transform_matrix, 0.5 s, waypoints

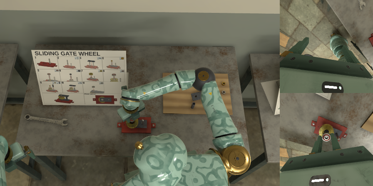R 433 22 940, 0 0 -100, 25 -97 0, 28. L 319 486 1141, 0 0 -100, 23 -97 0, 110. Base. Camera -62 150 2222, 42 -14 -90, -33 -95 0
right matrix: 0.969 0.247 0.000 0.433 0.247 -0.969 0.002 0.022 0.001 -0.002 -1.000 0.940; gripper: 0.028
left matrix: 0.973 0.232 0.000 0.319 0.232 -0.973 0.000 0.486 0.000 0.000 -1.000 1.141; gripper: 0.110
base: 0.000 0.000 0.000

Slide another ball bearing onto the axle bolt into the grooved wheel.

right matrix: 0.969 0.248 0.001 0.434 0.248 -0.969 0.003 0.022 0.001 -0.002 -1.000 0.928; gripper: 0.000
left matrix: 0.973 0.232 0.000 0.319 0.232 -0.973 0.000 0.486 0.000 0.000 -1.000 1.142
